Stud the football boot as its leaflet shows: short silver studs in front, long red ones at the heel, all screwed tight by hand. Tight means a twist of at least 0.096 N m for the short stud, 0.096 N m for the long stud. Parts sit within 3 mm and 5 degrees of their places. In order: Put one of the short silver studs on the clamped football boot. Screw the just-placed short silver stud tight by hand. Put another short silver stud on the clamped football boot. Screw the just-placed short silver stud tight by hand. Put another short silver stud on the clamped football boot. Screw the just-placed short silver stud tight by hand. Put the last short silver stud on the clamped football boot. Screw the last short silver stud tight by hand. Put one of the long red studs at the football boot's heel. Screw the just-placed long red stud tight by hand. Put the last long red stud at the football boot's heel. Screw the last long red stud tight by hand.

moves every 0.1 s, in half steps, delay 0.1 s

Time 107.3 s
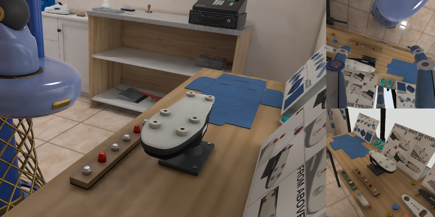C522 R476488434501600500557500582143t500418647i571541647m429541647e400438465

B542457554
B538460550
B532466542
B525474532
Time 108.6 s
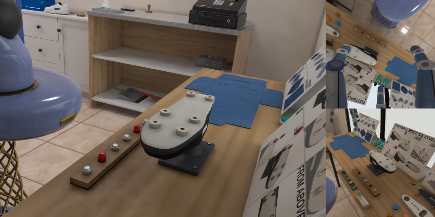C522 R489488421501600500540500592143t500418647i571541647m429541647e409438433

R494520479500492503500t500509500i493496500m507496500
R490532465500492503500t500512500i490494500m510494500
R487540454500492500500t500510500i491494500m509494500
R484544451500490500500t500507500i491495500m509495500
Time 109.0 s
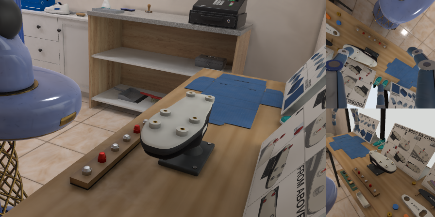C522 R488492417500600500536500593131t500427647i563537647m437537647e409438433

R483546450500490500500t500505500i491495500m509495500
R486546450500490500500t500505500i491495500m509495500
R486544450500492500500t500506500i491495500m509495500
R486546450499492498500t500507500i491495500m509495500
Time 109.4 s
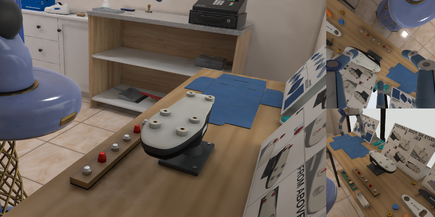C522 R485502406500600500529500596108t500436647i552530647m448530647e408438432

R484546451499492498500t500508500i491495500m509495500
R483544450500490500500t500508500i490494500m510494500
R486544450498490501500t500508500i490494500m510494500
R486546450497492500500t500508500i490494500m510494500
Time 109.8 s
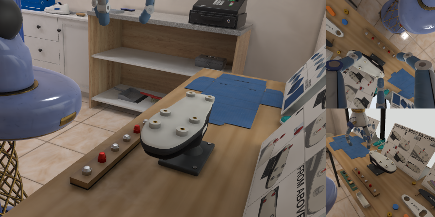C522 R481512395500600501522499598085t500445647i541524647m459524647e409438431

R484546451499492498500t500508500i489494500m511494500
R484546451499490498500t500511500i489494500m511494500
R487548452500490500500t500512499i489493499m511493499
R487550454500492500500t500513499i490494499m510494499
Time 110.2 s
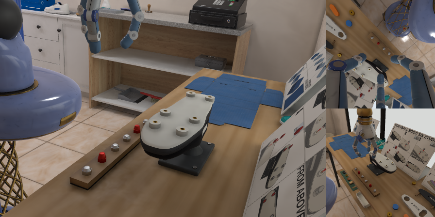C522 R478522385500600500515500599058t500456647i529517647m471517647e414438430

R487554459499492498500t500513500i495497500m505497500
R488558466497492500500t500512500i496498500m504498500
R490560472497490500500t500506500i499500500m501500500
R494564479499490498500t500507497i487493495m513493495
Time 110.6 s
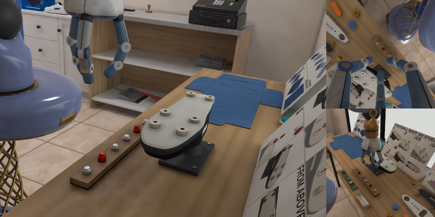C522 R475534376500600500509500600033t500473647i520511647m480512647e421440427

R495566484500492500500t500502500i499499500m501499500
R497568490500492500500t500504499i496498498m504498498
R499568496499490498500t500511496i489493494m511493494
R499568498499490498500t500501501i503502501m497502501
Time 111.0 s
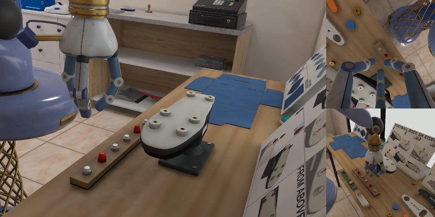C522 R474549372499600501502499600022t500478646i515509645m485509645e430442424

R500568500499492498500t500502500i498499500m502499500
R500564500499492498500t500495503i509505504m491505504e540518486
R498558501500490500500
R500542500499490498500
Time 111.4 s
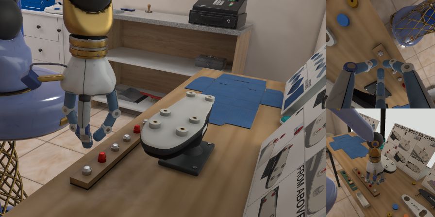C522 R474564372500600500495500600016t500482645i513507644m487507644e439446420

R500526500499492498500
R498512501
R500504500500498500500
R500500500
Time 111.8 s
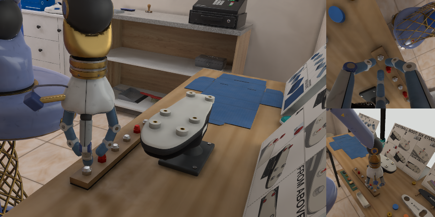C522 R474570372500600500489500599025t500479647i518510646m482510646e442448417

hold
R500500500
R495512497
R491524492
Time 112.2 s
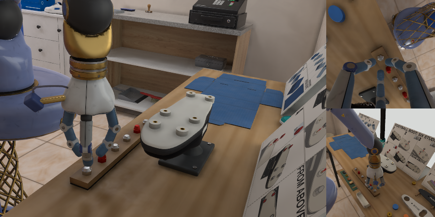C522 R474571372500600500489500599026t500479647i518510646m482510646e442448417

R494528492
R499526498
R500520500
R498514501
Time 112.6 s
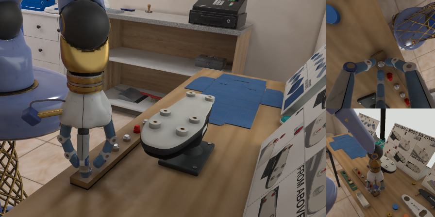C522 R473577371500600500489500599026t500479647i518510646m482510646e445451414

hold
R500502500
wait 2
R500502500
R500504500
hold
Rt500498501
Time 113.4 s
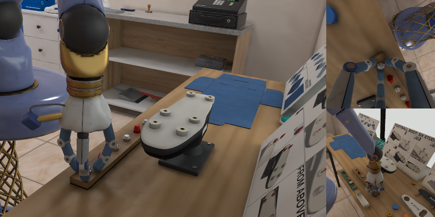C522 R473578370500600500489500599025t500480646i518510646m482510646e446452413

hold
Rm499500501
Rt500501501i498499501m501499501
Rt500504500i496498500m503498500
Rt500505500m504498500
Rt500505500i495497500m505497500
Rt500505500i496498500
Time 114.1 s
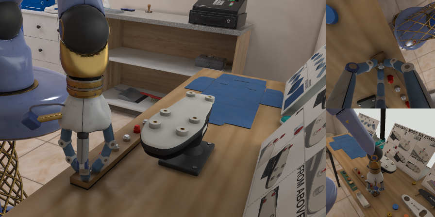C522 R473578370500600500489500599018t500484646i515508646m485509646e446452413

Rt500505500i496498500m504497500
Rt500503500i499500500m501500500
Rt500503498i495497497m505498497
R498504501t500505497i492495496m508496496
R498494501
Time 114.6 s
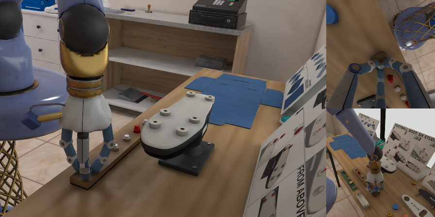C522 R473578370500600500489500599013t500487647i513507647m487508647e446451413

R500482500500498500500
R500460500500484500500i493497497
R500442500500470500500
R500424500500464500500
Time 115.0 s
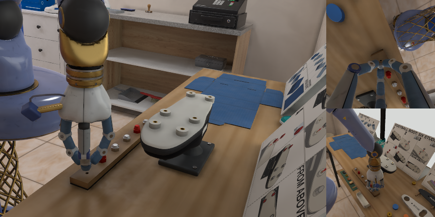C522 R473572371500600500481500598012t500487646i512507647m487507646e443449415

R502412499500462500500
R500408500501462502500
R502410499501464502500
R509422498501468502500
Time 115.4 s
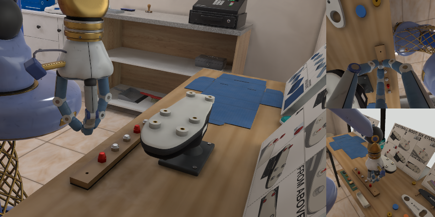C522 R473553371500600500454501589012t500487646i512507647m487507646e431443420

R514434499501470502500e470492501
R524444498501472502500e471496483
R550456496500470500500e487506462
R576470493502464499500e508516443
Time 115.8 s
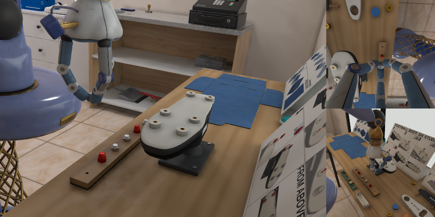C522 R477539370500600499436500577012t500487646i512507647m487507646e423441421

R590488494502462499500e523524430
R590500494502462499500e528532423
R580508497500462500500e524538422
R563510498502466499500e515538426
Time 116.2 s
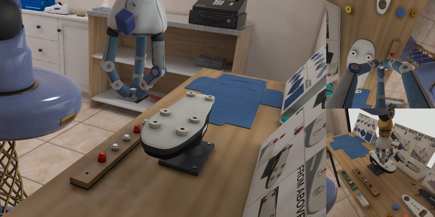C522 R495537369499600500417499556012t500487646i512507647m487507646e427446407

R537510498500480497500e507526448
R517510499e503514475
R507508502
hold
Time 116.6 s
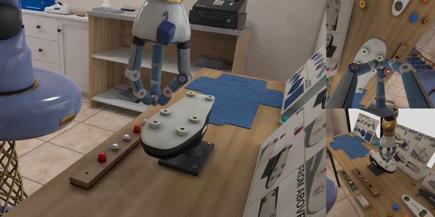C522 R502539369500600500411500545012t500487646i512507647m487507646e430452395

hold
R500502500
R503516503
R505530503
R504532502
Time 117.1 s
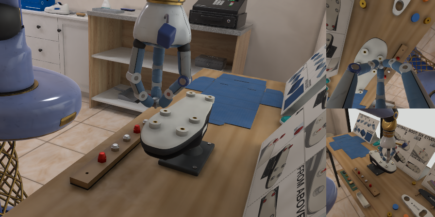C522 R503541369500600500411500545012t500487646i512507647m487507646e430452395

R501524502
R498516501
R500510500i493496496m506496497
R498504501
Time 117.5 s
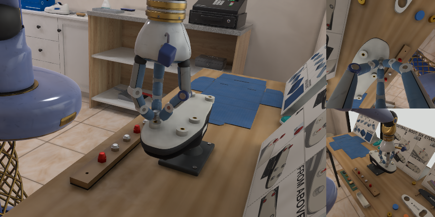C522 R503546369500600500411500545012t500487646i512507647m487507646e431454393

hold
R501502502
R503502500
R502502499
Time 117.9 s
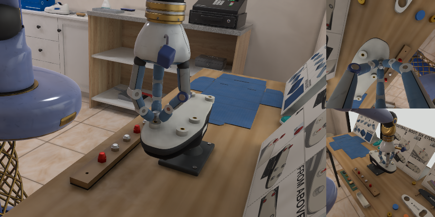C522 R503546369500600500411500545012t500487646i512507646m487507646e432454393

R500502497500502500500
R499504498500514500500
R498504501500534500500
R498502501500568500500
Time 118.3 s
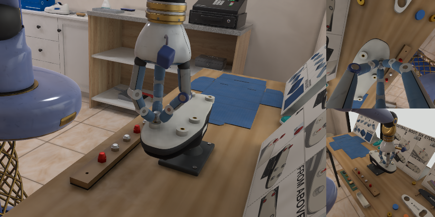C522 R503547369500600500413500549012t500487646i512507646m487507646e432454393

R500502500500596500500
R500504500498610501500
R500504500498614501500
R501502502500614500500
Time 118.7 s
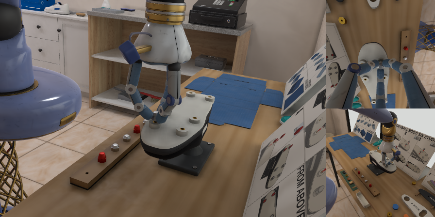C522 R503547369500600500459500591012t500487646i512506646m487507646e434452397

R500502500500614500500
R500504500500612500500
R500502500498612501500
R500502500500614503500
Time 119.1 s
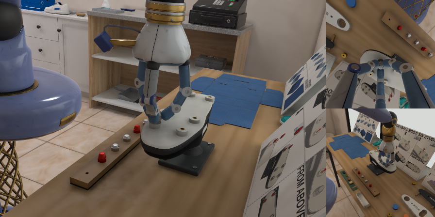C522 R503547369501600500540500592012t500487646i512506646m487507646e436451402

R500504500500616500500
R500504500500612500500
R500502500500612500500
R500502500498614501500
